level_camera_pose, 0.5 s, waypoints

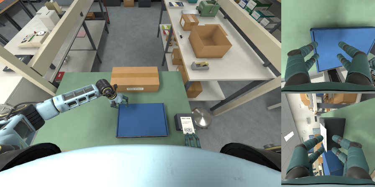R 323 728 93, 0 27 96, 0 96 -27, 21, tips 18 -19 130, 19 18 131, -19 18 131, -19 -18 131. L -128 650 286, 25 97 0, 97 -25 2, 50, tips 19 33 131, 19 -33 131, -19 -33 131, -19 33 131. Base. Head 0 60. Camera 802, 0 87 50, 100 0 0
R581682273500527596500596473021t500500500i500500500m500500500r500500500 L468663321525597500597475502050t500500500i500500500m500500500r500500500 B500500500 E500500

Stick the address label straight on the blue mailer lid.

R581682278500528596500596472016t500502500i500498500m500498500r500503500 L468662322525597500597475502050r500501500 E499500
